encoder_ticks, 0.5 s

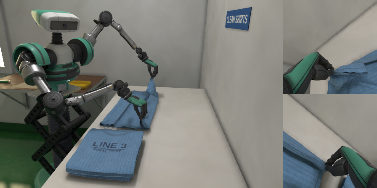R joints 56 20 -60 90 21 -68 44, 591 4 76, 13 3 -99, 96 24 13, 0, tips 15 38 125, 22 49 125, 8 48 126, -13 47 122, -28 49 109. L joints -12 147 -28 108 -19 4 170, 470 498 181, 2 1 -100, -96 -29 -2, 0, tips 14 -44 125, 21 -52 126, 1 -50 125, -12 -47 121, -28 -49 109. Torso joints 262. Base. Camera 1028 -1014 589, -37 87 -32, 92 40 0
2683,2276,1369,3071,2291,1277,2554,0,15,38,125,22,49,125,8,48,126,-13,47,122,-28,49,109,1913,3720,1725,3277,1837,2097,3983,0,14,-44,125,21,-52,126,1,-50,125,-12,-47,121,-28,-49,109,262,0,0,2048

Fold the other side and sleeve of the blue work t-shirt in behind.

2628,2320,1357,3150,2204,1312,2611,0,20,76,105,18,28,115,5,37,120,-13,48,122,-28,50,109,2011,3677,1640,3441,2047,1916,3706,0,20,-79,105,19,-31,116,5,-39,120,-12,-47,121,-28,-49,109,263,0,0,2048
